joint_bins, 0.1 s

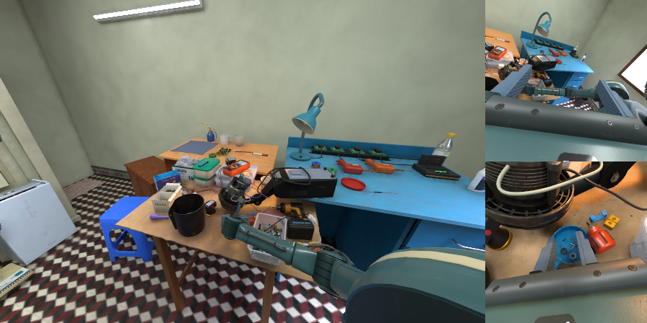R joints 34 27 -45 81 -11 -72 -104, 617 -304 28, 67 -46 -58, -56 -83 1, 33. L joints 64 56 -16 127 -57 54 7, 331 104 545, 18 -98 -8, -96 -19 22, 110. Torso joints 434. Camera 110 -45 576, 79 -44 -42, -49 -87 0

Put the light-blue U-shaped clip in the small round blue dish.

128 129 128 131 128 126 127 77 128 128 128 128 128 128 128 255 128
